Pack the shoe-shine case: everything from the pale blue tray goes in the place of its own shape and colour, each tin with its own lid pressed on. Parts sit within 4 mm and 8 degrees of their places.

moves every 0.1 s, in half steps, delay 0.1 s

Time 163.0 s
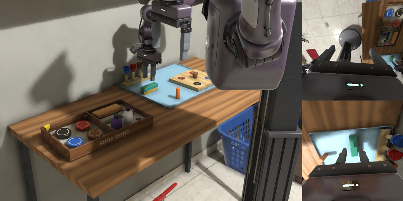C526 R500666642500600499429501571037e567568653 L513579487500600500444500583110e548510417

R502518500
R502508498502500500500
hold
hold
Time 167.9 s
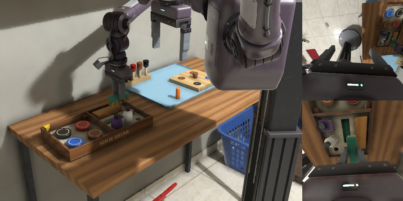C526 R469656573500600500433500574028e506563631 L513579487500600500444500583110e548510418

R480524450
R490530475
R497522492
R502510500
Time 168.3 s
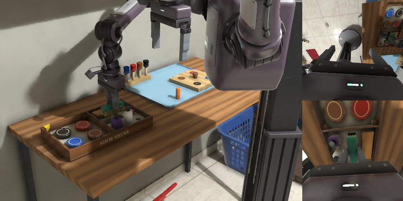C526 R465662565500600500433500574028e500565624 L513579487500600500444500583110e548510417

R504502500
R502500500
hold
hold
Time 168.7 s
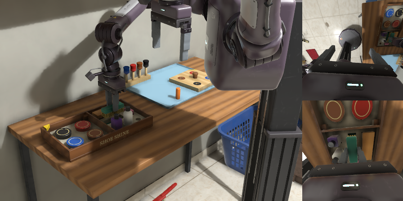C526 R465662566500600500433500574028e500566625 L513579487500600500444500583110e548510417

hold
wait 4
R502498502
hold
hold
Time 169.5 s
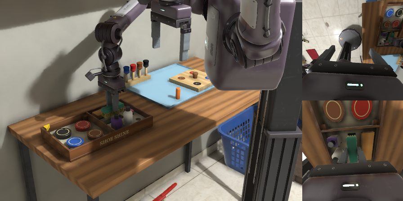C526 R465662566500600500433500574028e500566625 L513579487500600500444500583110e548510417

hold
R502516498
R502530498500502500500
R502526500
R502514500e496498496
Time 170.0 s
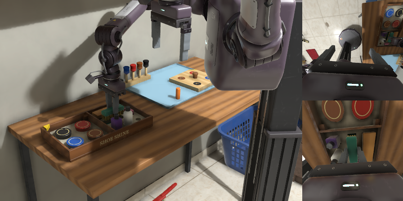C526 R465667566500600500433500575028e499568624 L513579487500600500444500583110e548510417

R504506500e498496498
hold
hold
hold
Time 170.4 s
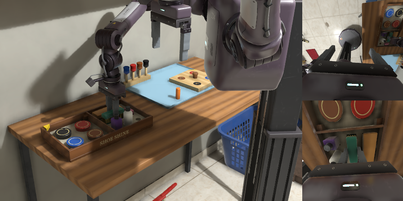C526 R465668566500600500433500575028e499568624 L513579487500600500444500583110e548510417

R502500498
R502504498500498500500
R502510500
R502516500
R502518500
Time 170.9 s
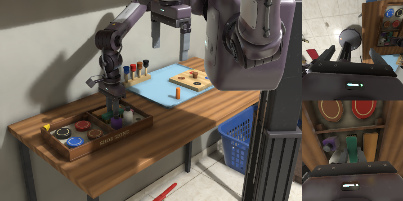C526 R465669566500600500433500574028e499568623 L513579487500600500444500583110e548510417

R502518500
R502510500
hold
hold
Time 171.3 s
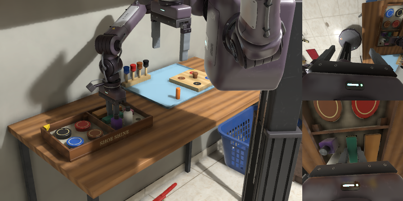C526 R465673566500600500433500574028e499570623 L513579487500600500444500583110e548510417

R502500500500500502510
R502500500500500502507
R502500500500500500500
hold
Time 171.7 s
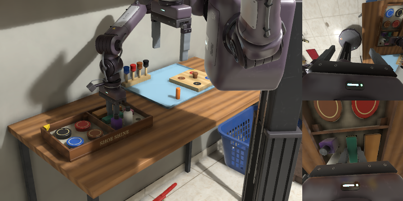C526 R465673566500600500433500574028e499570623 L513579487500600500444500583110e548510417

hold
hold
R502490500
R502474500
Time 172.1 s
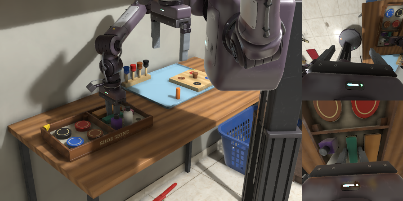C526 R466672566500600500433500574035e499570623 L513579487500600500444500583110e548510417

R502454498
R502436500
R513434509
R530444524500502500500e526468530
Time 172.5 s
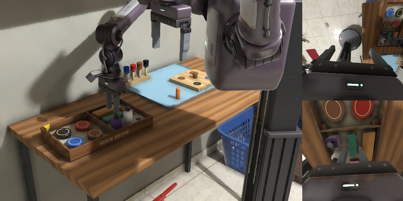C526 R467660567500600500433500574035e501565626 L513579487500600500444500583110e548510417

R549462542500504500500e539462541
R566484557500506498500e554478552
R576498564500506498500e570500561
R577500566500506500500e580506560
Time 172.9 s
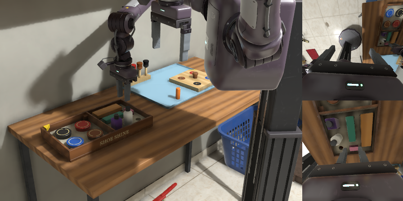C526 R477655576500600500435500576035e509560634 L513579487500600500444500583110e548510417

R577500566500506500500
R576502564500506500500
R576502564500506500500
R578500564500506500500
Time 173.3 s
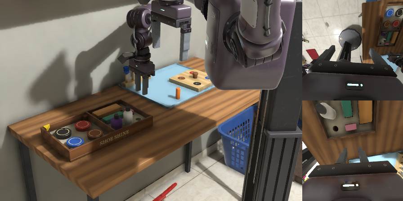C526 R496656593499600499439500579035e537564650 L513579487500600500444500583110e548510417

R577500566502506498500
R576500564502506498500
R576500564500506500500
R578500564500506500500e636494484
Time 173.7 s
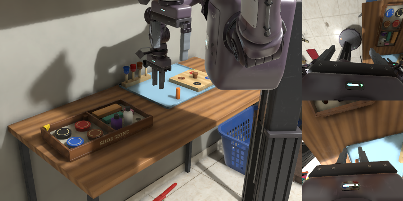C526 R513656608500600500443500582035e568569653 L513579487500600500444500583110e548510417

R576502564500506500500e620464473
R575502566502506500500e611454462
R562512555502506500500
R542530535
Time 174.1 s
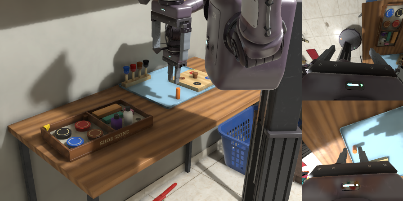C526 R529658622500600500447500585035e593561646 L514579487500600500444500583110e548510418

R523534520
R510524507
R502512500
hold
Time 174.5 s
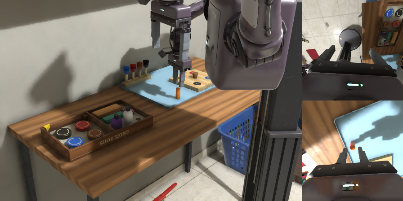C526 R532663625500600500447500585035e594560645 L513579487500600500444500583110e548510418

hold
hold
R502500498
hold
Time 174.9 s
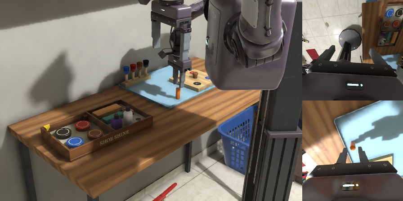C526 R532664625500600500447500585035e594560645 L513579487500600500444500583110e548510418

hold
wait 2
R502498496
hold
hold
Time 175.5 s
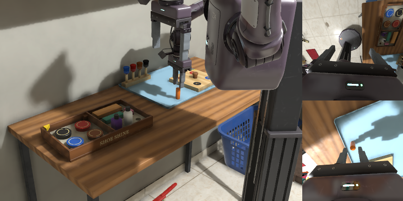C526 R532664625500600500447500585035e594560645 L513579487500600500444500583110e548510418

hold
R502514500
R502528500500502500500
R502532500
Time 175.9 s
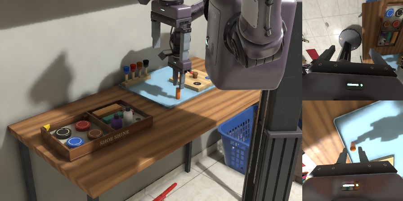C526 R532667625500600500447500585035e592560646 L513579487500600500444500583110e548510418

R502532498e490510505
R502522498e494512504
R502510498e492500503
R502504498e496500502
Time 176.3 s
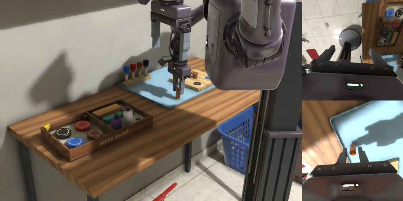C526 R532672625500600500448500585035e590562647 L513579487500600500444500583110e548510418

Re500504500
hold
hold
R500498498500500500496
hold
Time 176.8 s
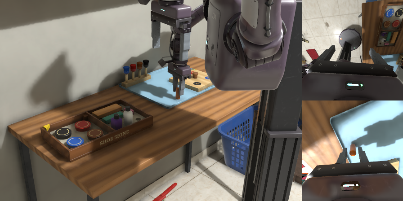C526 R532673625500600500448500585035e590562647 L513579487500600500444500583110e548510418

hold
hold
R502498498500500502496
hold
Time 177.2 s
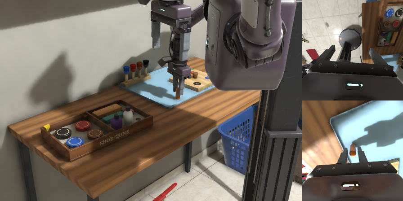C526 R531673625500600500448500585028e590562647 L513579487500600500444500583110e548510418

R504500498500500500496
hold
R502498498500500500496
hold
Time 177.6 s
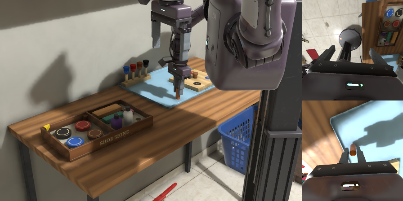C526 R532673625500600500448500585020e590562647 L513579487500600500444500583110e548510418

R502498498502500500496
hold
R502496498500500500500
R502478500
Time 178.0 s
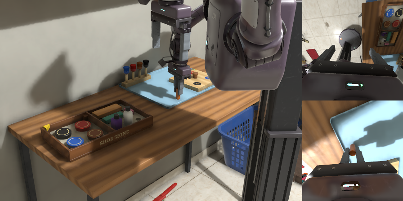C526 R532672625500600500448500585019e590562647 L513579487500600500444500583110e548510418

R500460496500500500496
R487456479
R473460460
R456470439
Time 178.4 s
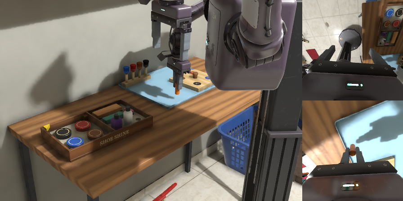C526 R530665622500600500448500585019e592561646 L514579487500600500444500583110e548510418

R444480422
R438484413
R438484413
R440482411
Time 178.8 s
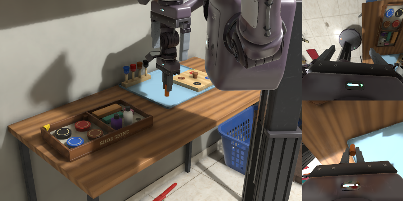C526 R515660602500600500447500585019e561566654 L513579487500600500444500583110e548510418

R440482411
R438484413e354504471
R438484411e359494456
R438482411498498500500e370480442
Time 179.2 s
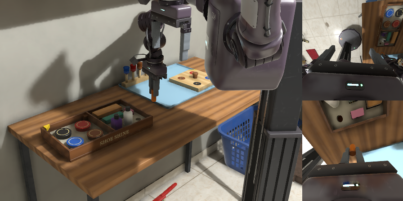C526 R501656583500600500448500585019e528567647 L513579487500600500444500583110e548510418

R444488416e388470434
R455506435e418480444
R471526458500500502500
R485528479
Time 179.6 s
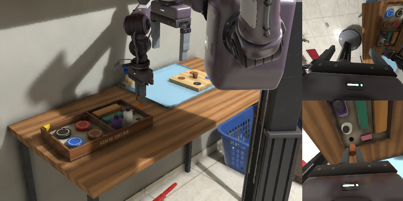C526 R490658568500600500447500585019e509564635 L513579487500600500444500583110e548510417

R496518494
R502508500
hold
hold
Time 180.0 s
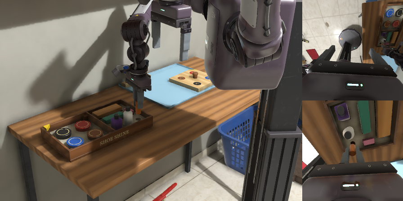C526 R490661567500600500447500585019e508565634 L513579487500600500444500583110e548510417

hold
R500514498
R500528500
R502526500
R504516500
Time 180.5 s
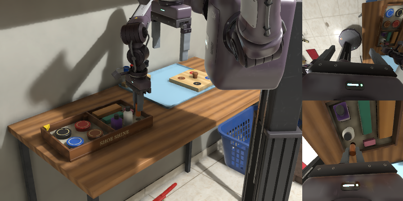C526 R489664567500600500447500585019e507567633 L513579487500600500444500583110e548510417

hold
R502500498
hold
hold
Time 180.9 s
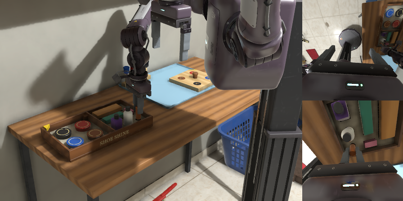C526 R490666567500600500447500585019e507568633 L513579487500600500444500583110e548510417

hold
R500500502
R500504502
R502510500
R504516500
